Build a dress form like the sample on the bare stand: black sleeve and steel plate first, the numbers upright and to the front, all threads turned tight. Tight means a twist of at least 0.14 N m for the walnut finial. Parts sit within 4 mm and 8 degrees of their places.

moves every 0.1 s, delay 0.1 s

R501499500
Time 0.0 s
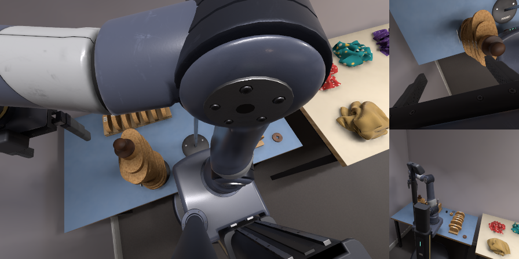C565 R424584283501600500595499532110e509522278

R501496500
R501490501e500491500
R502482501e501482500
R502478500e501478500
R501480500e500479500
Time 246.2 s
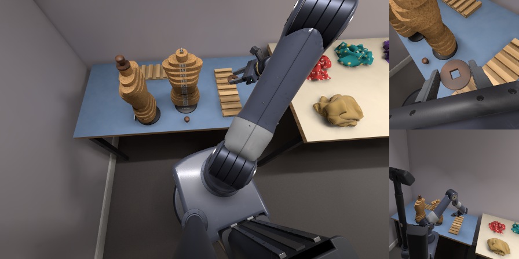C565 R545651394432568526537502593054e557546332

R461462505500494501500
R460463505500494500500
R460464504501494500500
R460463504501494501500
R459463504501495501500
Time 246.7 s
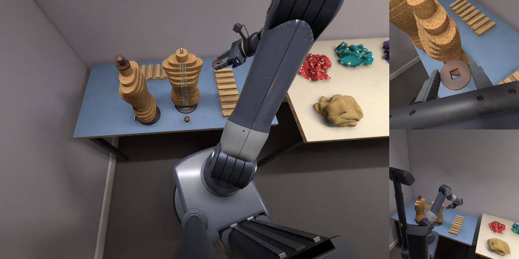C565 R524631398429568519527501596054e543536326

R459464504500495500500
R458466503500494500500
R457469503501493501500
R455474503501493501500
R456482502500492500500
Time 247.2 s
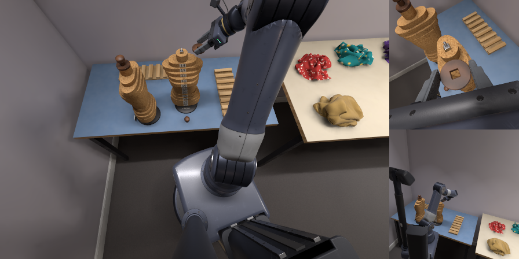C565 R498611400427568511515500599054e530531320

R466496501500493500500
R478507500500494500500
R490508500
hold
hold
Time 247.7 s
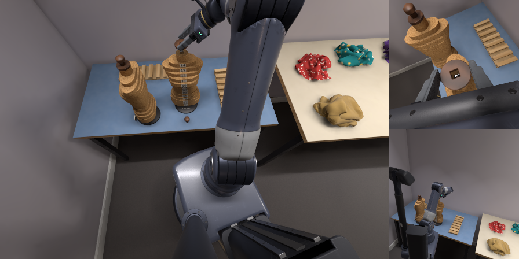C565 R485611401427568503505501600054e526533323

hold
R501506499
R501513498
R500514499
R500511499
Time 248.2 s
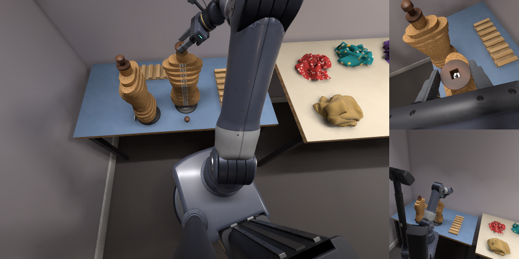C565 R485614401427568503505501600054e526533324

R500509499
R501508499
hold
hold
R500500499
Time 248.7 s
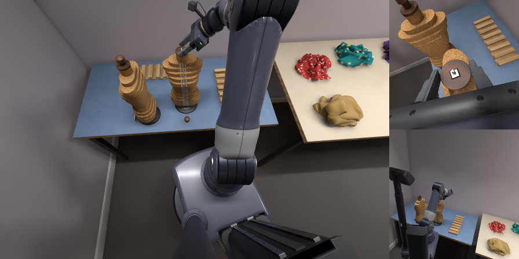C565 R485618401427568503505501600054e526535326

hold
R501500499500499500522
hold
R500500499500500500500
R500499499
hold
